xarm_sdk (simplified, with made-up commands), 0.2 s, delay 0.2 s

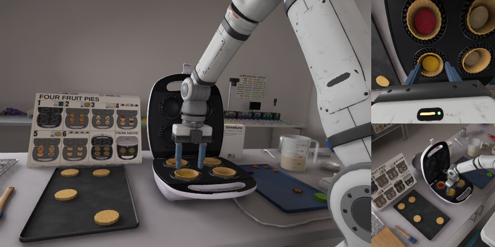R 536 73 99, 1 0 -100, -7 -100 0, 60. Base. Camera -102 352 327, 92 -37 -15, -36 -93 7
arm.set_servo_cartesian([536.2, 73.2, 98.9, -179.8, -0.4, -4.0])
arm.set_gripper_position(461)
base.move(0.0, 0.0, 0.0)

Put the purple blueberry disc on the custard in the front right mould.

arm.set_servo_cartesian([572.3, -14.8, 107.1, -179.5, -0.2, -4.0])
base.move(0.2, 0.0, 0.0)
